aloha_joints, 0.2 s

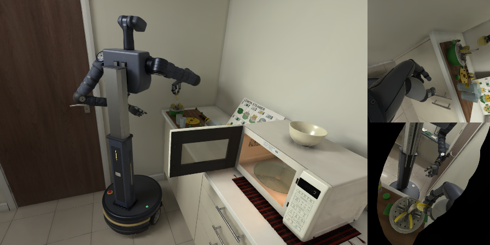R joints 66 34 -67 73 107 -106 -87, 482 -182 205, -18 -12 -98, -67 74 3, 2, tips 14 39 124, 23 55 126, 7 56 125, -10 42 56, -22 42 51. L joints -40 18 -19 118 61 -30 39, 241 9 61, -1 -98 -18, -84 -9 53, 10, tips 15 -30 124, 15 -64 125, 6 -44 74, -10 -40 66, -22 -39 59. Torso joints 905. Base. Camera -1110 -837 701, 86 30 -41, 36 -93 6
[-0.695, 0.317, -0.336, 2.059, 1.069, -0.531, 0.683, 0.10, 0.015, -0.030, 0.124, 0.015, -0.064, 0.125, 0.006, -0.044, 0.074, -0.010, -0.040, 0.066, -0.022, -0.039, 0.059, 1.148, 0.585, -1.177, 1.281, 1.866, -1.843, -1.512, 0.02, 0.014, 0.039, 0.124, 0.023, 0.055, 0.126, 0.007, 0.056, 0.125, -0.010, 0.042, 0.056, -0.022, 0.042, 0.051, 0.905, 0.000, 0.000, 0.000]

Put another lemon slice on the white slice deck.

[-0.695, 0.315, -0.337, 2.058, 1.067, -0.531, 0.683, 0.10, 0.015, -0.029, 0.125, 0.015, -0.064, 0.125, 0.006, -0.044, 0.074, -0.010, -0.040, 0.065, -0.021, -0.038, 0.059, 1.115, 0.536, -1.224, 1.208, 1.821, -1.808, -1.606, 0.00, 0.017, 0.050, 0.120, 0.022, 0.048, 0.124, 0.006, 0.052, 0.123, -0.011, 0.043, 0.056, -0.021, 0.042, 0.051, 0.906, 0.000, 0.000, 0.000]
